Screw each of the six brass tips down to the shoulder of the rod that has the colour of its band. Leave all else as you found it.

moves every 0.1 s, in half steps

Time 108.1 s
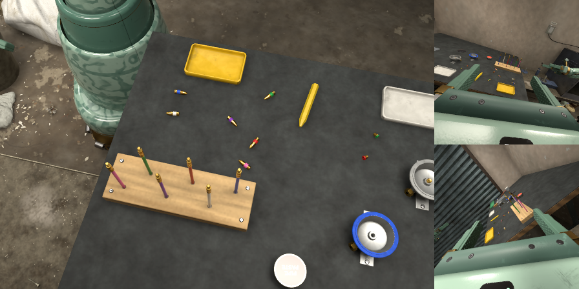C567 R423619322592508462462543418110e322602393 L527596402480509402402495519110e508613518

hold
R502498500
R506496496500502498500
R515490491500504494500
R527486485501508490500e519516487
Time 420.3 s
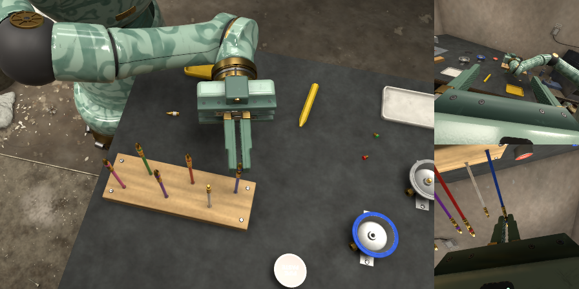C567 R510624291502500400600500502007e442603327 L539596400480509402402494519110e543622520

R498504502522500499511
R498504502546502501500
R498504500572502502500
R498498502588494503500
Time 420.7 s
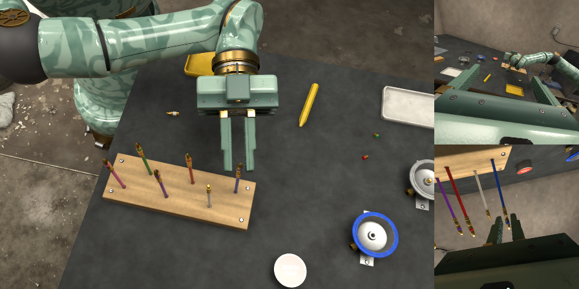C567 R510625291501529404600501501018e440601326 L539596400480509402402494519110e543622520

R500498504584466509500
R500498504567436512500
R500498502549416515500
R500496502537408516500
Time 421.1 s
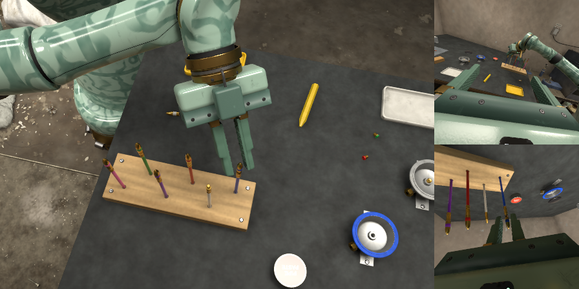C567 R510625292526573436592502539018e426602318 L539596400480509402402494519110e543622520

R500498502523402515500
R498498500511398511500
R498500500502396504500
R500500500500398500500
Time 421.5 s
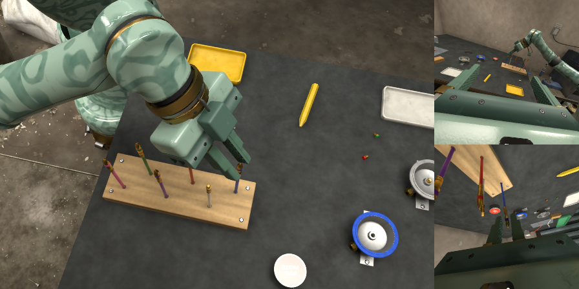C567 R510625293552582475543500590018e416611313 L539596400480509402402494519110e543622520

R500500500498398500500
R500500502498402500500
R500500502498418500500
R500500504498438500500
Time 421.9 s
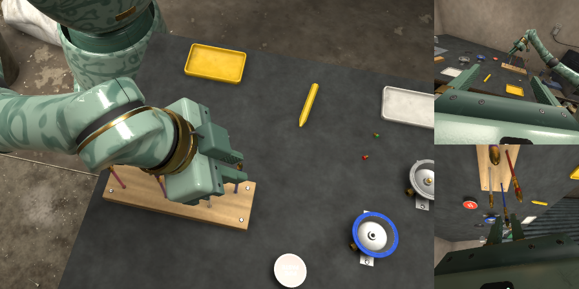C567 R510625293557581514476500597018e422613315 L539596400480509402402494519110e543622520

R500500504498468500500
hold
R498498500500498500500
R498498500500500500500
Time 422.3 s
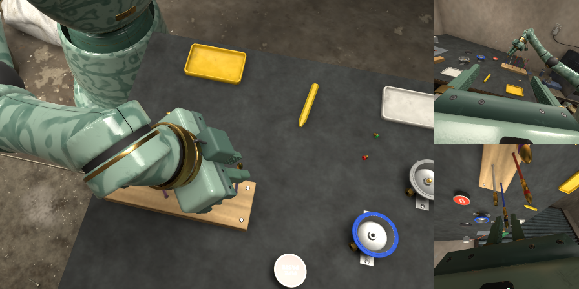C567 R510625293554581522462500593018e425612316 L539596400480509402402494519110e543622520

hold
hold
R500498496500546500493
R500496496500592500500
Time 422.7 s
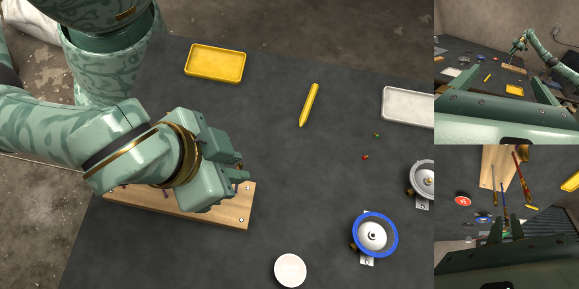C567 R510625292556581516473500596018e423613315 L539596400480509402402494519110e543622520

R498496500500614498500
R500496502500618498496
R500498502502622498500
R500500498502624496497
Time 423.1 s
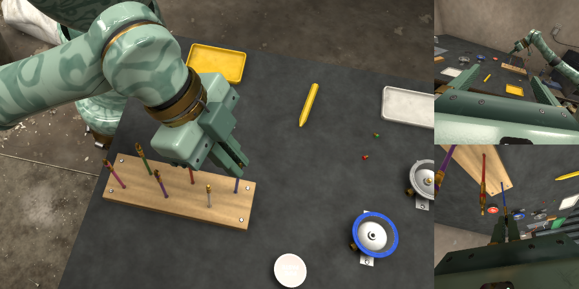C567 R510625292551581472546502589008e417608313 L539596400480509402402494519110e543622520

R498500498502622498500
R498500498502622498500
R498500498502614498500
R498500498500600498500
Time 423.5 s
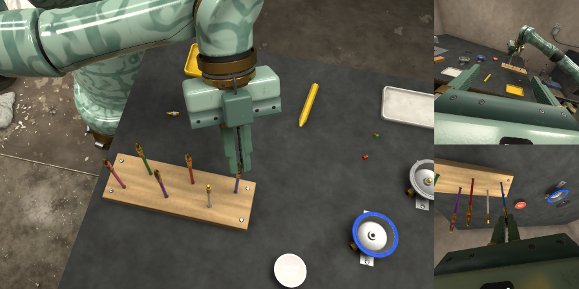C567 R510625292506581442599501512007e435595325 L539596400480509402402494519110e544622520

R498500500500584498500
R498500500500550498500
R498500500500520498500
hold
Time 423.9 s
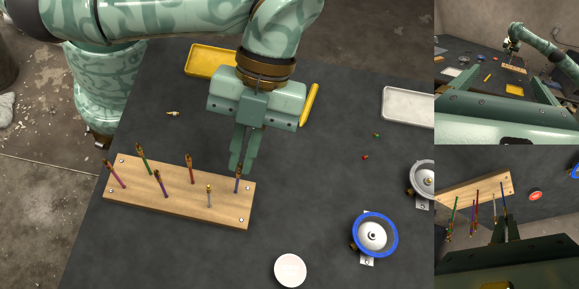C567 R510625292483581444596501472007e449593337 L539596400480509402402494519110e544622519

R496500500
hold
hold
R498500498500462500507
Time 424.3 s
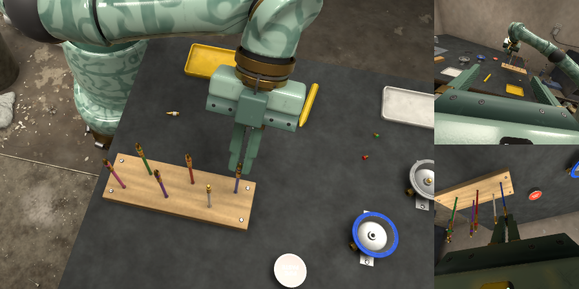C567 R510625292483581443596500472007e448593336 L539596400480509402402494519110e543622520

R498500498500426500500
R498502498502404500500
R502500502502390502500
R502498504500380502500
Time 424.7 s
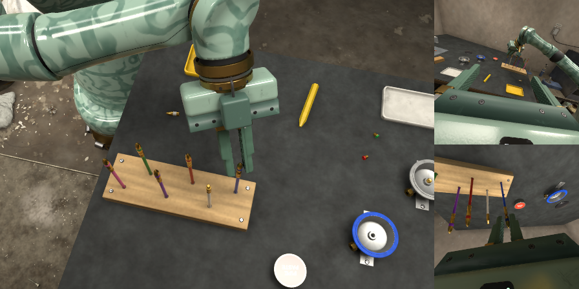C567 R510625292519581445594500533014e429598320 L539596400480509402402494519110e543622520

R500496502500374500500
R500496500500374500500
R500496500500374500500
R500498502500378498500
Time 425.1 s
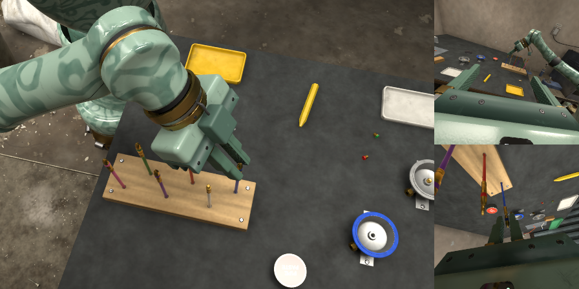C567 R510625292554582481533500594014e416611313 L539596400480509402402494519110e543622520

R500498502500382498500
R500500502498396498500
R500498504498434498500
hold
